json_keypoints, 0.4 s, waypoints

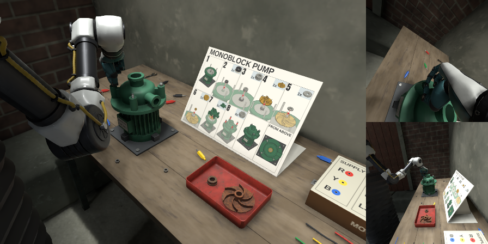R 505 -301 196, -2 -9 -100, 94 33 -4, 2, tips 17 34 106, 19 58 108, 6 45 63, -10 43 57, -22 41 51. Base. Camera -315 -438 592, 82 -9 -57, -12 -99 -1
{"arm": {"points": [507.3, -290.2, 315.2, 494.9, -304.4, 196.1, 516.0, -297.1, 195.2], "thumb": [17.2, 34.2, 105.8], "index": [19.4, 57.9, 108.3], "middle": [6.5, 45.3, 63.3], "ring": [-9.8, 42.9, 56.5], "little": [-21.9, 41.5, 51.1]}, "base": [0.0, 0.0, 0.000]}

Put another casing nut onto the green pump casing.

{"arm": {"points": [504.5, -290.7, 313.7, 494.1, -296.0, 193.9, 511.8, -306.4, 194.5], "thumb": [18.0, 40.5, 103.0], "index": [20.6, 47.4, 102.5], "middle": [6.5, 45.3, 62.9], "ring": [-10.8, 42.9, 55.5], "little": [-21.4, 41.5, 51.2]}, "base": [0.0, -0.1, 0.000]}
